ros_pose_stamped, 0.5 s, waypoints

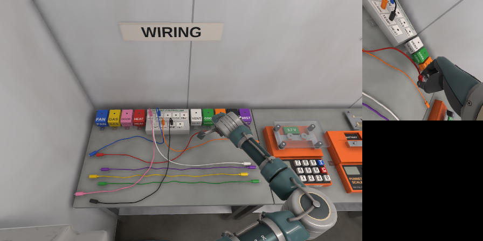R 571 -366 108, -4 -26 -96, 97 23 -10, 2, tips 15 36 124, 16 60 126, 7 45 62, -10 42 56, -22 42 51. Base. Camera 114 -176 910, 54 -2 -84, -2 -100 1
pose: {position: {x: 0.5708, y: -0.3665, z: 0.1083}, orientation: {x: 0.610, y: 0.781, z: -0.116, w: 0.066}}
gripper: {position: 0.0020}
thumb: {thumb_x: 0.0150, thumb_y: 0.0355, thumb_z: 0.1244}
index: {index_x: 0.0159, index_y: 0.0597, index_z: 0.1259}
middle: {middle_x: 0.0065, middle_y: 0.0454, middle_z: 0.0621}
ring: {ring_x: -0.0104, ring_y: 0.0420, ring_z: 0.0559}
little: {little_x: -0.0218, little_y: 0.0415, little_z: 0.0508}
base: {forward: 0.0000, left: 0.0000, turn_left: 0.000}

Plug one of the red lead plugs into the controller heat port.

pose: {position: {x: 0.6244, y: -0.2458, z: 0.1262}, orientation: {x: 0.538, y: 0.827, z: 0.057, w: -0.155}}
gripper: {position: 0.0000}
thumb: {thumb_x: 0.0168, thumb_y: 0.0508, thumb_z: 0.1190}
index: {index_x: 0.0185, index_y: 0.0428, index_z: 0.1198}
middle: {middle_x: 0.0065, middle_y: 0.0454, middle_z: 0.0620}
ring: {ring_x: -0.0106, ring_y: 0.0422, ring_z: 0.0556}
little: {little_x: -0.0211, little_y: 0.0408, little_z: 0.0512}
base: {forward: -0.0001, left: -0.0001, turn_left: 0.000}
